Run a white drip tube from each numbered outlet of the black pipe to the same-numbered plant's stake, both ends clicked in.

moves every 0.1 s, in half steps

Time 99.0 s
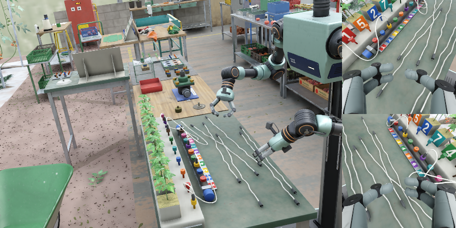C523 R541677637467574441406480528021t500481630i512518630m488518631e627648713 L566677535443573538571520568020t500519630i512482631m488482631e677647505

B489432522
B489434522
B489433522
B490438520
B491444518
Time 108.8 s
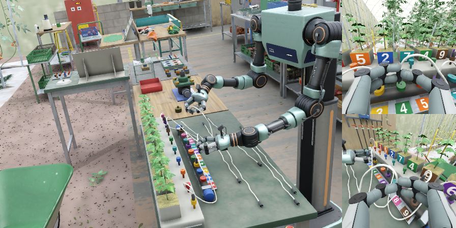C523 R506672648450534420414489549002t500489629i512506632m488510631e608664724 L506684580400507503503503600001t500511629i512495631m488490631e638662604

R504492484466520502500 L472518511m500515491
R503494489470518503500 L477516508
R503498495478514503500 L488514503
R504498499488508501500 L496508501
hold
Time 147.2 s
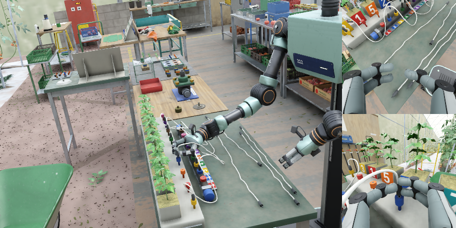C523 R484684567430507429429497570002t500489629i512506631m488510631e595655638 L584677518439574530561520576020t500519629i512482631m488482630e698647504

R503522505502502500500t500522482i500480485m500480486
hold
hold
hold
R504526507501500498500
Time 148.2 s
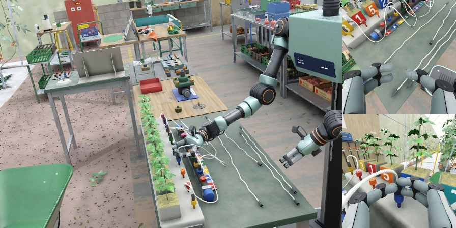C523 R484686567430508429429496570002t500489629i512506631m488510631e593655638 L585677518439573530561520576020t500519629i512482631m488482630e698647504

R506524507500502498500
R503510503498502499500
R502500501496500501500
R502494500496500501500
R502492500
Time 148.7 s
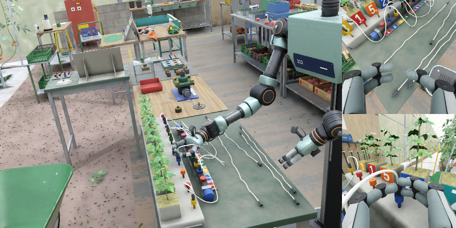C523 R484685567430508429429497570001t500489629i512506631m488510631e594655638 L584677518439574530561520576020t500519629i512482631m488482630e698648504

hold
R502492500497502503500
hold
hold
hold
hold
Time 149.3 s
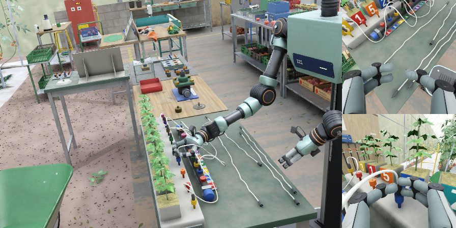C523 R484685567430507429429497570001t500489629i512506631m488510631e595655638 L584677518439574530561520576020t500519629i512482631m488482630e698647504

R502494500t500521483i500481486m500481487
Rt500514490i500490492m500488492
R502496500t500500498i500504498m500500498
Rt500492501i500512499m500507499
Rt500491502i500512500m500508500
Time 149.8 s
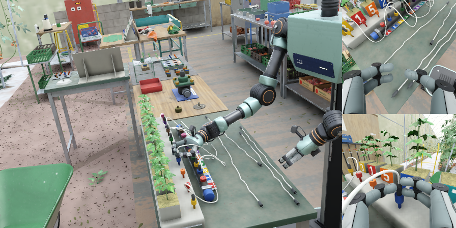C523 R484685567430507429429497570010t500486629i512512630m488513630e595655638 L584677518439574530561520576020t500519629i512482631m488482630e698647504

R502494501t500491501i500510500m500508500
R511486512t500494500i500504500m500504500 L500498500497504497500
R520476524t500496499m500501500 L498498500492508492500
R535468543i500499500 L494502499486512487500
R545466559502498500500t500499500 L489504499484514485500
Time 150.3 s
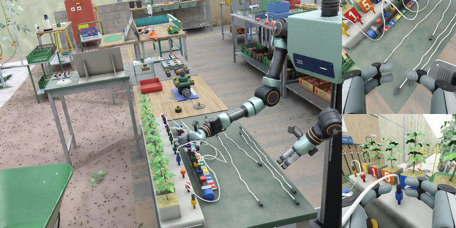C523 R488681571429507429429497571024t500478629i512519630m488519630e601659642 L583677517445578529566520572020t500519629i512482631m488482630e693651507

R542474555508494498500t500502500 L489502499486512487500
R531482544516492496500t500503500 L491502498489508490500
R529486542525488494500t500503500 L490506494491508490500
R535488551533482492500 L486508493489510490500
R547492573544478487500 L477512491486514487500
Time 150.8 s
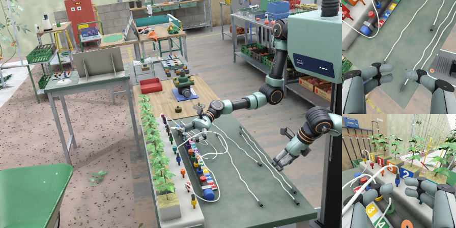C523 R499677586439527425421487560020t500481629i512518630m488518630e609662656 L580680516457587525576520562020t500519629i512482631m488482630e679658515

R556498593552474485500 L473516490484516483500
R563504604556472484500 L469518489481516482500
R563510604556472484500 L466520488481516482500
R565516604558470484500 L463524484481516482500
R564522600558470484500 L465528484481516482500
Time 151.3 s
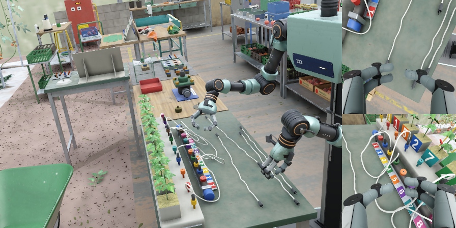C523 R516681613464570439407476528020t500481629i512518630m488518630e608657681 L571686512475596515587515546020t500519629i512482631m488482630e657661526

R563526598560470483500 L465530484481518482500
R557530591558470484500 L468530485481516482500
R554536586558470484500 L468530485481516482500
R550540578558470484500 L470532487481516482500
R543544566557470482500 L474532488482516484500
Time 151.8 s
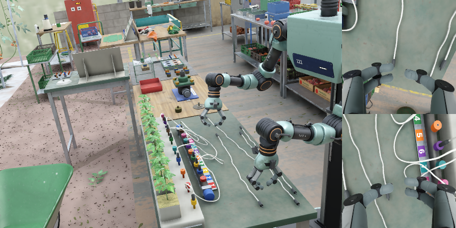C523 R531691637487597478401485492020t500481629i512518630m488518630e606654688 L562695508493600501595506530020t500519629i512482631m488482630e639657534

R536544555555472482500 L479532489482516484500
R528538536544478487500 L485528491485512487500
R523536525534482489500 L491524496489510490500
R516536517519490493500 L495524497
R513536511508496498500 L496524499
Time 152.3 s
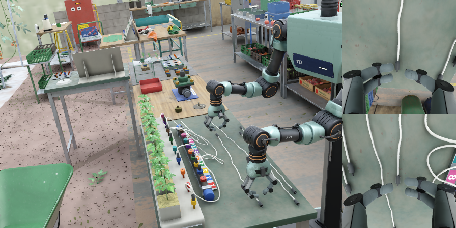C523 R537701646498600507403500475020t500481629i512518630m488518630e608659675 L558703506502600492598500521020t500519629i512482631m488482630e632654538

R508524506 L500514498
L502504500
R502500500
hold
R500500500 L502500500
R498510500500506500500 L500508498500502500500
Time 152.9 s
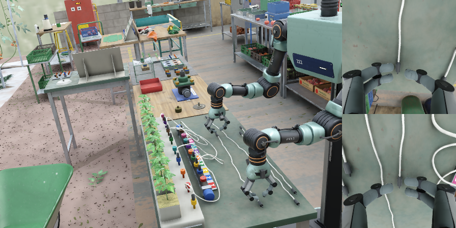C523 R537704647498600508403500475020t500481629i512518630m488518630e610660675 L558704506502600492598500521020t500519629i512482631m488482630e632654538

R497522503500510500500 L498518499498504500500
R496526501500510500500 L498522499498504500500
R498524500500506500500 L500524500
R500520500 L500520500
R502516501 L502516500
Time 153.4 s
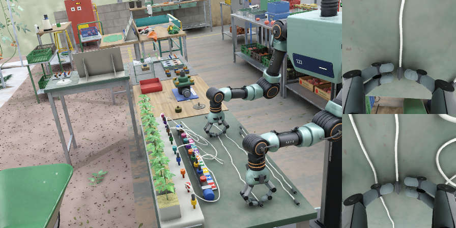C523 R536710647499600508402500481020t500481629i512518630m488518630e610660673 L557710506502600491598500519020t500519629i512482631m488482630e632654537

R502510500 L502510500
R504506499 L502506500
R502502500
hold
Li500499501
Ri500501501
Rt500503500i500497501m500496500 Lt500496500i500503501m500504500
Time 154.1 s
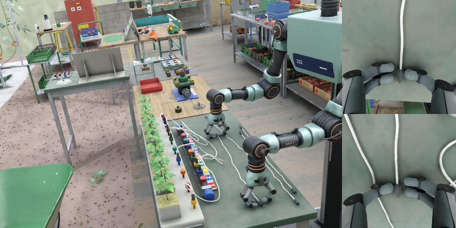C523 R536712647498600508402500481020t500481629i512517630m488518630e610660673 L557712506501600491598500519020t500519629i512483630m488482630e632654537

Rt500504500i500496501m500495500 Lt500495500i500504501m500505500
Rt500504500
Rt500504500i500496501m500495500 Lt500496500i500504501m500505500
Rt500503500i500496501m500495500 Lt500497500i500504501m500505500
Rt500503500i500496501m500495500 Lt500497500i500504501m500505500
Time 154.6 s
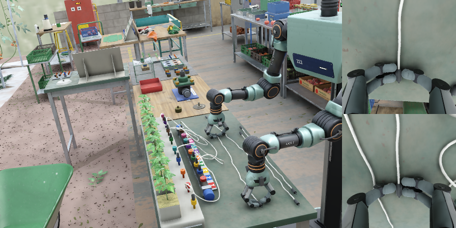C523 R536712647498600508402500481009t500486629i512512630m488512631e610660673 L557712506501600491598500519008t500513630i512488630m488488631e632654537

Rt500499500i500496501m500501500 Lt500502500i500505501m500499500
Rt500498500i500496501m500501500 Lm500499500
Ri500495501 Li500505500
Ri500495500 Li500505500
Ri500495500 Lt500495497i500503498m500504498
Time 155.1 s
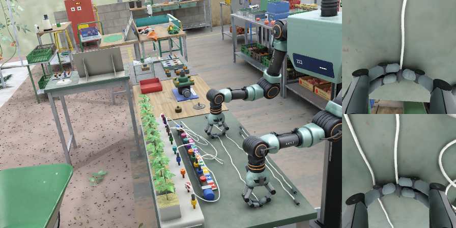C523 R536712647498600508402500481008t500484630i512506630m488512631e610660673 L557712506501600491598500519008t500515630i512494630m488488631e632654537

Rt500501500i500500501 Lt500486492i500509494m500511494
Rt500510495i500494496m500493496 Lt500478485i500515489m500517489
Rt500519488i500488491m500486491 Lt500477483i500517488m500518488
Rt500524483i500482487m500481488 Lt500479484i500518488
Lt500480486i500517489m500518489
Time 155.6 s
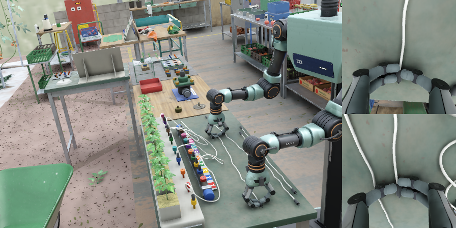C523 R536712647498600508402500481002t500488628i512505630m488510629e610660673 L557712506502600491598500519002t500511628i512494630m488490630e632654537

Rm500482489 Lt500483488i500515491m500515491
Lt500484489m500515492
Ri500481488 Lt500482487i500516490m500517490
R502496500m500481488 L502498500502500501500t500479484i500519488m500519488
R503484497492504502500 L506484501508494506500
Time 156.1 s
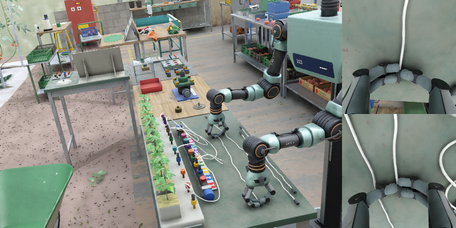C523 R536712647499600508402500481002t500489628i512505630m488510630e610660673 L557712506501600492598500519002t500511628i512494630m488490630e632654537

R504466493481506505500t500520485m500482489 L513466503514486513500t500480485i500518488m500518489
R511442479471508507500t500517488i500484490m500484491 L527444508520478522500t500482488i500516490m500516491
R520428462463512507500t500516490i500485491m500486492 L543428514528472528500t500484489i500514491m500514492
R525420442459512508500t500517488i500484490m500485491 L559420521530470530500t500483488i500515490m500515491
R526418430459512508500t500519486i500482488m500483489 L568420526532470531500t500481486i500517488m500517489
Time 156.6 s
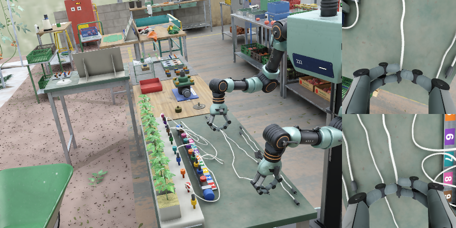C523 R539697639492598481401490491002t500489629i512505631m488510630e612656687 L565697509481598509591514540002t500511629i512494631m488490631e648660531

R527424425459512508500t500521484i500481486m500481488 L571428528532472531500t500479484i500519487m500519488
R527432425459512508500t500522483i500480485m500480487 L571434528530472530500t500478483i500520486m500520487
R526442432459512508500i500480486 L566442527530470530500
R523454443461512508500 L556452525531472527500
R516470463467510506500 L539468517527478524500
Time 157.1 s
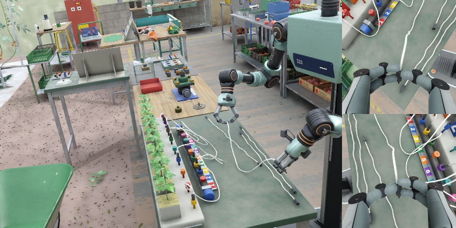C523 R545680620481584450402482507001t500489629i512505631m488510630e617653695 L581681516452584525572521566002t500511629i512494631m488490631e684657514

R509482479472508505500t500521484i500481487m500481488 L523482511521482519500
R502492493481504505500t500519486i500483488m500483489 L510492506515488513500t500479484i500518487m500519488
R500496498486504503500t500517489i500485490m500485491 L505496503511492510500t500482487i500516490m500516490
Lt500484489i500514491m500515491
R502498500498500500500 L502500500502498501500
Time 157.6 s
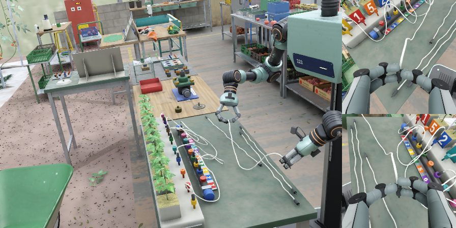C523 R546678616475574438403481515002t500488629i512505631m488509631e620649703 L584678518440574529562520576002t500511629i512494631m488490631e698648504

hold
hold
R502500501 L502498501
hold
hold
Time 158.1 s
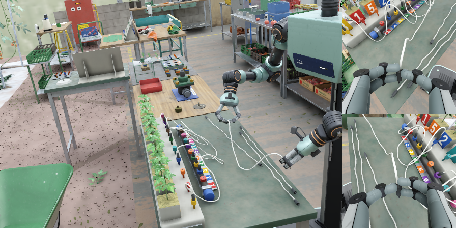C523 R546678616476574438403480515002t500488629i512505631m488510631e620649702 L584678518440574530561519577002t500511629i512494631m488490631e698648505

hold
B500497498
B499487491
B497474481
L499496511498500500500 B496460472
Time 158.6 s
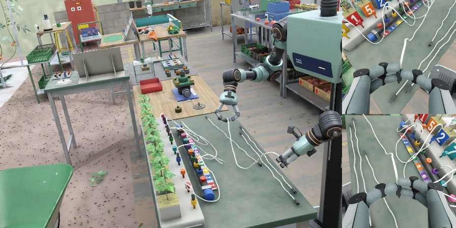C523 R545678623474575439404480517002t500488629i512505631m488510631e622649709 L581678523440574532563519575002t500511629i512494631m488490631e694648509

B495449465
B494442460
B493438456
B493438456
B493441458
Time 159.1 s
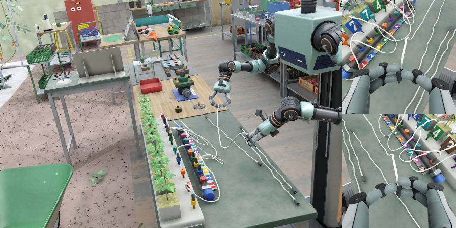C523 R542678672465574443407481531002t500488629i512505631m488510631e630648744 L562678569446574539574520565002t500511629i512494631m488490631e672648535

B493446461
B495457468
B497468476
B498481486
hold
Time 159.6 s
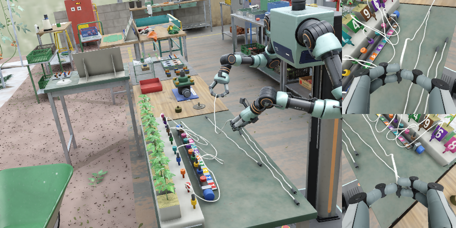C523 R545678706459574446411481541002t500488629i512505631m488510631e640649767 L554678601450574545580520556002t500511629i512494631m488490631e660648556

hold
hold
hold
L501496506
hold
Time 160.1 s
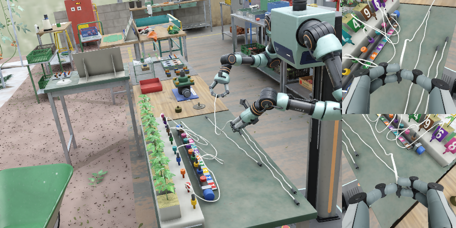C523 R545678704459574447411480541002t500488629i512505631m488510631e640649767 L554678599450574545580520556002t500511629i512494631m488490631e660648555

hold
hold
hold
R497498497491506504500 L495498503510498506500
R489496497482514509500 L481498513522496513500
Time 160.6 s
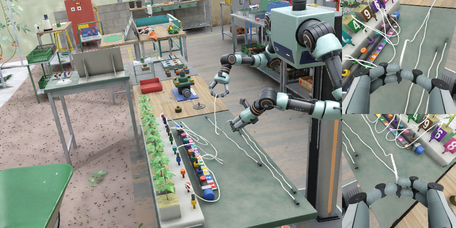C523 R544678705457573446412480543002t500488629i512505631m488510631e641648768 L553678600449572547580519557002t500511629i512494631m488490631e660648555

R469494491474520513500 L450500531531494519500
R447490484469522516500 L419500549539492523500
R431488478469522516500 L399500560539492523500
R428488476475520514500 L394502563532492521500t500482488i500516490
R430488476477518514500 L393504566529494518500t500480486i500517488m500517489
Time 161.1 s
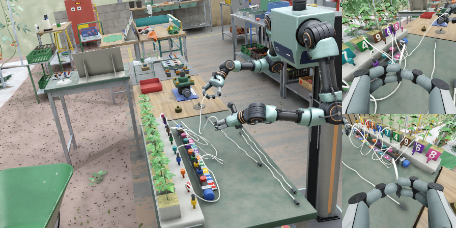C523 R529675700439551440424483563002t500488629i512505631m488510631e641655757 L532678613434544561572514568002t500511629i512494631m488490631e649661579

R433486477476518512500 L396506565529494516500t500479484i500519487m500519488
R435486477476518512500 L396510565529494518500t500478483i500520486m500520487
R437486477476518512500 L398514564529494518500
R445488478478518512500 L411520555527494516500
R452490481478516512500 L421524548524494515500
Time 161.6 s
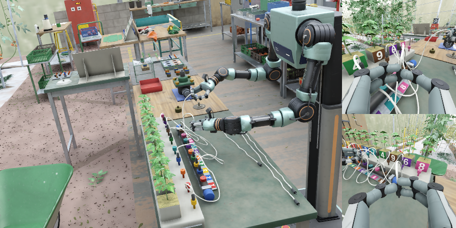C523 R511672695425531442437491577002t500489629i512505631m488510631e634662740 L504681631427516566568505573002t500511629i512494631m488490631e626662599

R464492486480516511500 L437528538517494512500
R475494490482514511500 L454528530510496506500
R488496493484512510500 L470526522t500479484i500519487m500519488
R495496497485510508500 L482522513t500482487i500516490m500516490
R500498498 L493514506t500483489i500515491m500515491
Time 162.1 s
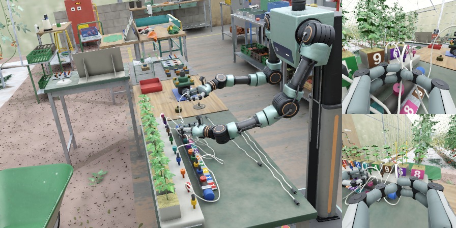C523 R504671692416515448447499585002t500489629i512505631m488510631e633663731 L492688639424506565565502576002t500511629i512494631m488490631e611657604

L500504500
Lt500483488i500515490
hold
L502498500
L502504501
L500510502
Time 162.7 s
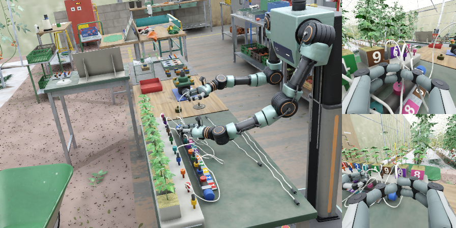C523 R504671692416514448448500585002t500489629i512505631m488510631e633663731 L492690639424506565565502576002t500511629i512494631m488490631e611657604

L500510502
L502506501
L507504502
L510502506t500482487i500516489m500516490
L510498508t500480485i500518488m500518489
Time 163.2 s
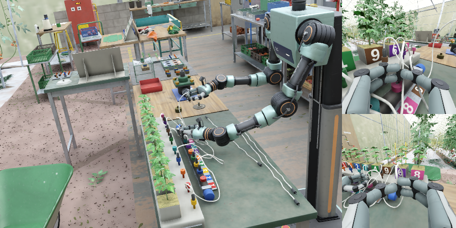C523 R504671692416514448448500585002t500489629i512505631m488510631e633663731 L493691640424506565565502576002t500511629i512494631m488490631e610657604

L510498508t500478483i500519486m500519487
Lt500477482i500520485m500520486
L502498501t500480485i500518488m500518489
L497494495t500483488i500515490m500515491
L494490491
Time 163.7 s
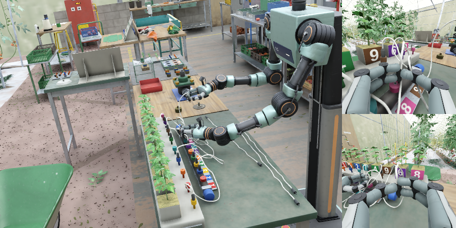C523 R504671692416514448448500585002t500489629i512505631m488510631e633663731 L493691640424506565565502576002t500511629i512494631m488490631e611657605

L493486489
L496484493
L499486496
hold
L502498500
hold
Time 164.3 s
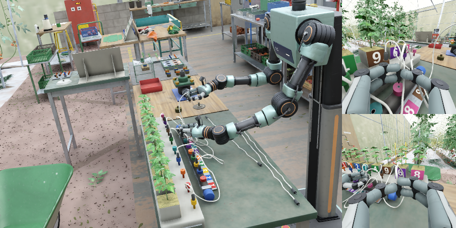C523 R504671692416514448448500585002t500489629i512505631m488510631e633663731 L492689639424506565565502576002t500511629i512494631m488490631e611657604

hold
L500502500
L500506502
L502510501
L502510501
L502512500
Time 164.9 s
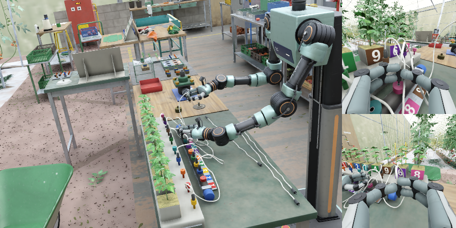C523 R504671692416514448448500585002t500489629i512505631m488510631e633663731 L492691639424506565565502576002t500511629i512494631m488490631e609656604

L503512497
L505518497498500499500
L503522497t500481486i500517488m500517489
L503522497t500479484i500519487m500519488
Lt500477481i500520485m500520486
